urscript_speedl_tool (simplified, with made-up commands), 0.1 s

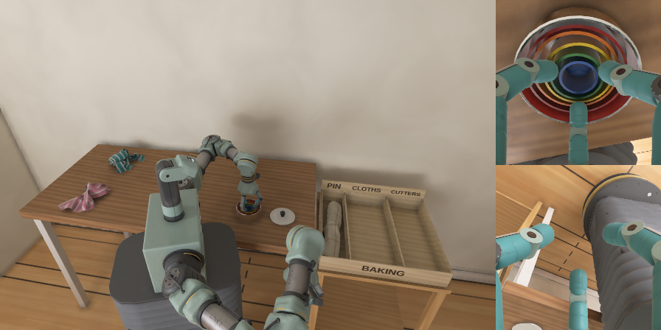R 129 839 550, -1 100 0, -98 -1 18, 49, tips 0 -32 146, 28 16 147, -28 16 146. L -17 978 1129, 0 100 -1, 100 0 0, 42, tips 0 29 146, 25 -14 146, -26 -15 146. Base. Camera 1880, -1 55 83, 100 2 0

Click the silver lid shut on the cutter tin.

right: speedl(in_tool([0.000, 0.000, 0.000, 0.00, 0.00, 0.00]), a=5)
right: rq_move(167)
right: set_thumb([0.000, 0.000, 0.000])
right: set_index([0.000, 0.000, 0.000])
right: set_middle([0.000, 0.000, 0.000])
left: speedl(in_tool([0.000, 0.000, 0.000, 0.00, 0.00, 0.00]), a=5)
left: rq_move(174)
left: set_thumb([0.000, 0.000, 0.000])
left: set_index([0.000, 0.000, 0.000])
left: set_middle([0.000, 0.000, 0.000])
set_base([0.000, 0.000, 0.00])
